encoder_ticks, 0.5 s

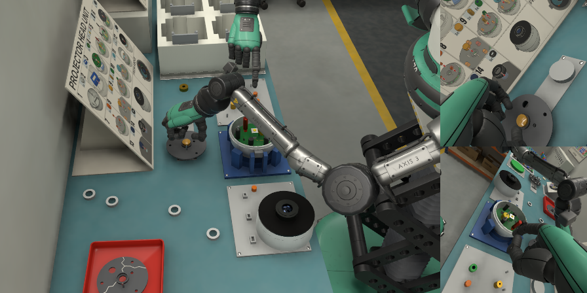R joints 79 61 -71 102 113 -68 -54, 470 -164 930, 0 5 -100, 3 100 5, 0, tips 33 78 95, 29 110 121, 5 40 63, -10 37 59, -22 38 54. L joints 56 10 -48 79 22 -74 30, 622 3 841, 1 1 -100, -97 24 -1, 16, tips 17 -25 107, 17 -68 108, 6 -44 74, -10 -40 66, -21 -39 59. Torso joints 230. Base. Camera 502 860 1672, 3 -71 -71, -100 -4 0
2944,2745,1240,3212,3334,1270,1429,0,33,78,95,29,110,121,5,40,63,-10,37,59,-22,38,54,2687,2167,1505,2942,2294,1210,2394,16,17,-25,107,17,-68,108,6,-44,74,-10,-40,66,-21,-39,59,230,0,0,2048

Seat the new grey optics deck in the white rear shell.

2944,2745,1240,3212,3334,1270,1429,0,34,78,95,29,110,121,5,40,63,-10,37,59,-22,38,55,2672,2163,1499,2923,2279,1236,2401,16,17,-25,107,17,-68,107,6,-44,74,-10,-41,65,-21,-39,59,230,0,0,2048
